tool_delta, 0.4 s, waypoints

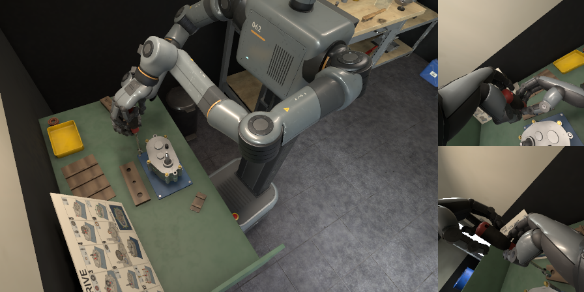R -210 688 539, 63 0 -78, -78 0 -63, 20, tips 16 28 123, 25 64 124, 6 65 125, -14 58 121. L -205 635 538, 0 100 0, 78 0 63, 48, tips 17 -14 124, 26 -79 124, 6 -79 124, -13 -40 67. Base. Camera 1807, 8 82 57, 99 -10 0

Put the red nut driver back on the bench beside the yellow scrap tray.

R500500500500500500485t503524491i499487496m500490497r500501500 L500500457500500500502t500501500i500499500m500499500r500500500 B500500500
